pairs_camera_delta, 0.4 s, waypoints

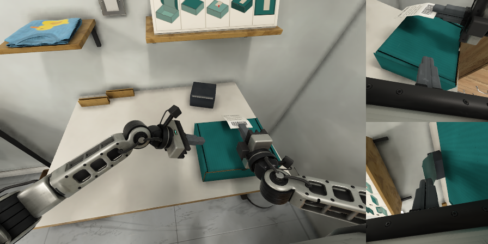R 196 20 520, -7 -60 80, 1 80 60, 0. L 56 62 511, 83 15 53, 30 70 -65, 0. Base. Head -8 50. Camera 1347, 0 -64 -77

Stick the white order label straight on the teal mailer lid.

R: position x=+14 y=+43 z=-20 rotation rx=+2.6 ry=-1.0 rz=-1.1 | L: position x=+23 y=-23 z=+17 rotation rx=-0.5 ry=-6.6 rz=+2.6
